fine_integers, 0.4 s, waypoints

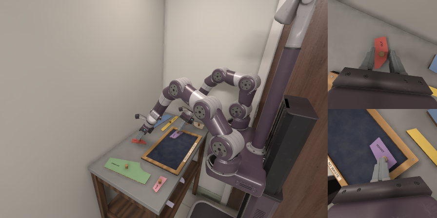R 411 -150 46, 26 50 -83, 88 -48 -1, 0. L 598 79 52, 51 11 -85, 22 -98 0, 40. Base. Camera 24 760 691, 45 -78 -44, -86 -51 3
41082,-14991,4563,-23592,-13962,-7172,0,59848,7859,5218,-29515,-3260,-8262,3988,0,0,0

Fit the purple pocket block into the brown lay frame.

41277,-14781,5552,-23606,-13953,-7153,4000,59908,7840,5189,-29514,-3259,-8261,3988,-9,13,2
